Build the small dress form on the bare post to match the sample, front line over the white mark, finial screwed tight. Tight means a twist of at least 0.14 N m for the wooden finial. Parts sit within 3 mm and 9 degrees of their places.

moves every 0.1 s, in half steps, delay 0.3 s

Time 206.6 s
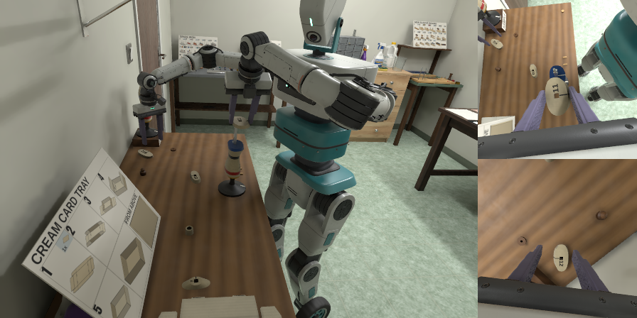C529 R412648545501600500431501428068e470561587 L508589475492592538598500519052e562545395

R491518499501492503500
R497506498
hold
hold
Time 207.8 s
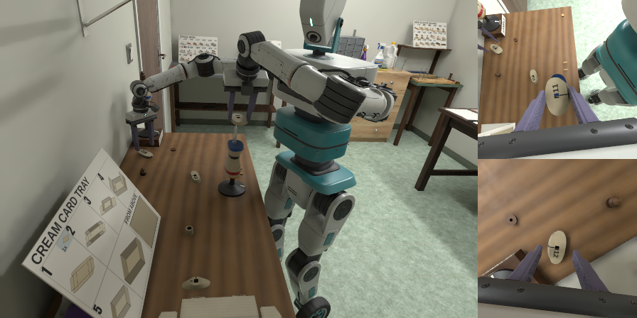C529 R403657549500600500441500419068e468568579 L506590485493592538598500518052e555543400

L499512506e499498502
L499516502
L500524500
L500528500
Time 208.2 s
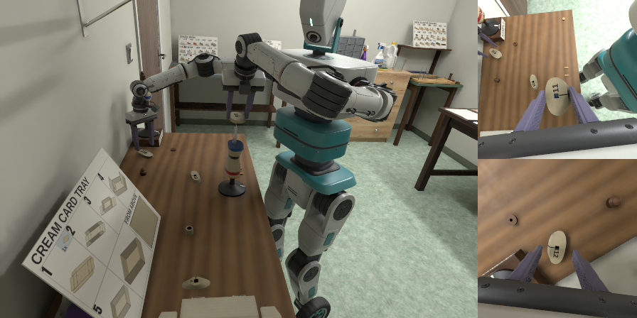C529 R403657549500600500441500419068e468568579 L505592492493592538598500518052e551543405

L501524498
L501518498
L500514500
L500512500
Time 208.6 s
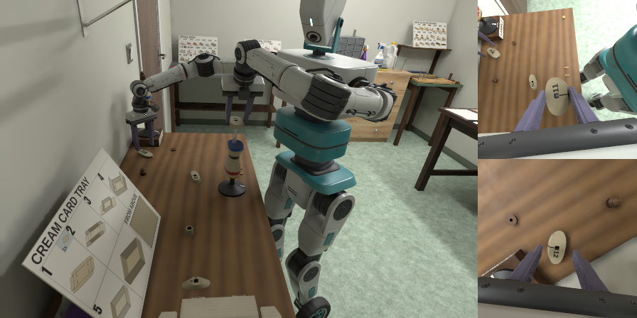C529 R403657549500600500441500419068e468568579 L505597492493592538598500518052e551545404

hold
hold
hold
R502510501 L500526500
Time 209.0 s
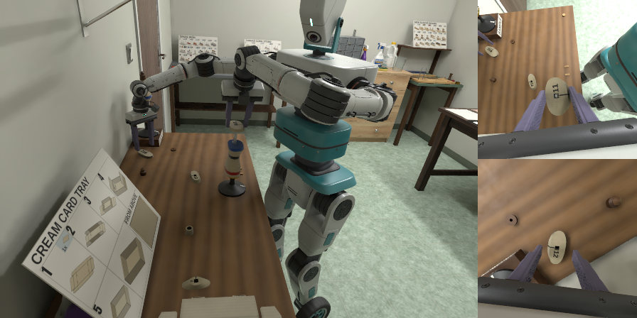C529 R403657549500600500441500419068e468568579 L505600492493592538598500518052e551546404

R501522503 L500552500
R500532500 L500554500
R498532499 L500542500
R500528500 L500532500
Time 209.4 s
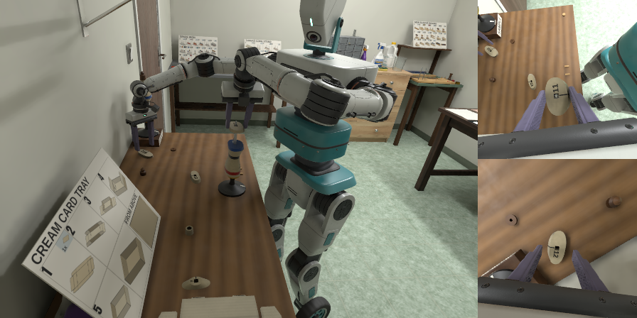C529 R403658549500600500441500419068e468568579 L505602492493592538598500518052e551548403

R500520500 L500524500
R500514500 L500518500
R500508500500500500460 L500514500
R500504500500500500460 L500508500
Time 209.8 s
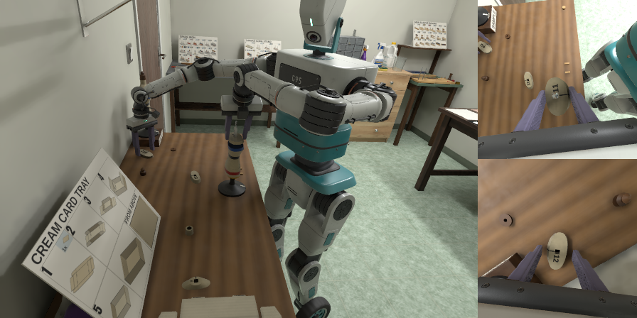C529 R403664549500600500441500419068e468572577 L505611492493592538598500518052e550553403

R500502500500500500460 L500504500501500498519
hold
hold
R500500500500500500460
